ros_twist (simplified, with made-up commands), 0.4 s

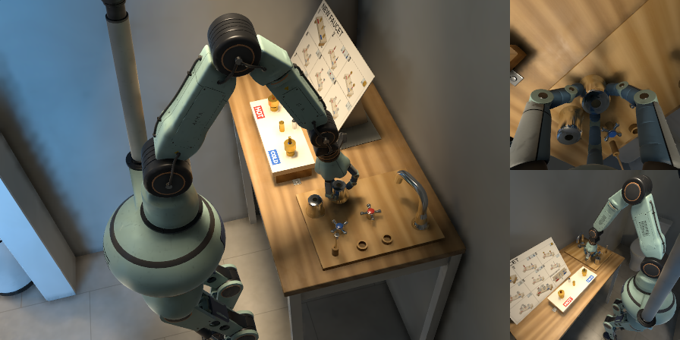R 422 -41 63, 20 -2 -98, 30 -95 8, 38, tips 0 -27 146, 23 13 146, -24 14 146. Base. Camera 14 -988 1323, 12 65 -75, 96 -28 -9

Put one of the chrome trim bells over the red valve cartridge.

twist: {linear: {x: -0.027, y: 0.151, z: 0.133}, angular: {x: -0.01, y: 0.03, z: 0.38}}
gripper: {position: 0.024}
thumb: {thumb_x: 0.000, thumb_y: 0.000, thumb_z: 0.000}
index: {index_x: 0.000, index_y: 0.000, index_z: 0.000}
middle: {middle_x: 0.000, middle_y: 0.000, middle_z: 0.000}
cmd_vel: {linear: {x: 0.000, y: 0.000}, angular: {z: 0.000}}
